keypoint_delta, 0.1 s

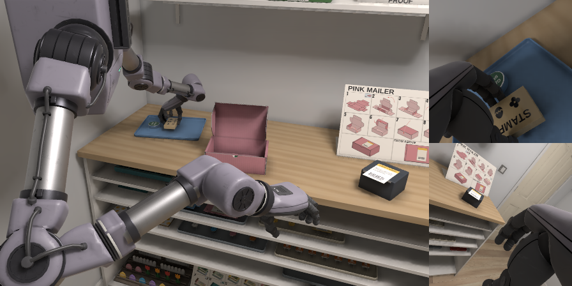R 158 497 636, 27 94 20, 78 -34 53, 52, tips 15 13 124, 24 80 126, 5 80 125, -14 81 121, -35 81 109. L -197 697 1643, 0 100 0, 99 0 -12, 48, tips 14 -14 124, 23 -76 126, 5 -77 126, -12 -41 57, -27 -39 53. Base. Camera 1593, 0 44 90, 100 -1 0

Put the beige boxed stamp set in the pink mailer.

R500500500t500500501i500500500m500500500r500500500l500500500 L500448499485500504515500501t502487499i499506499m500506499r500500500l500499498 B500500500
